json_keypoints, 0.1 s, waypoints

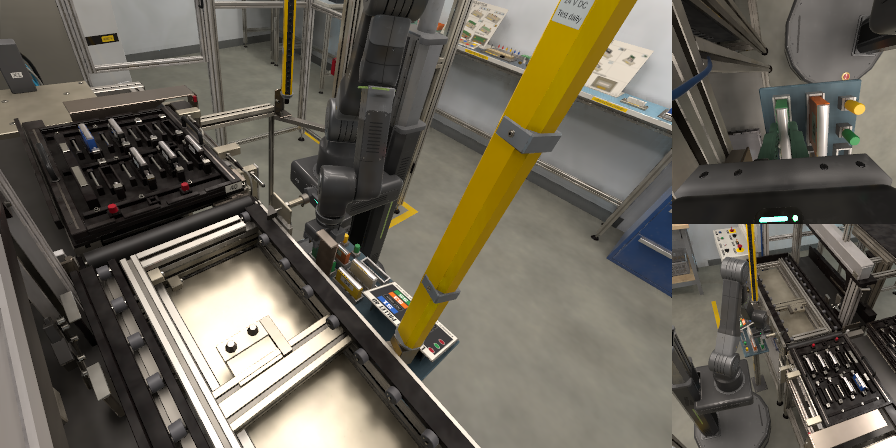R 276 257 44, 0 0 -100, -99 -11 0, 14. Base. Camera 652 712 686, -49 -56 -67, -82 56 13
{"arm": {"points": [276.4, 257.1, 163.7, 293.2, 258.9, 43.7, 259.4, 255.1, 43.7]}, "base": [0.0, 0.0, 0.000]}

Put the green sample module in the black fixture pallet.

{"arm": {"points": [276.8, 257.0, 201.4, 286.7, 258.5, 81.4, 266.8, 256.2, 81.4]}, "base": [-0.1, 0.4, -0.001]}
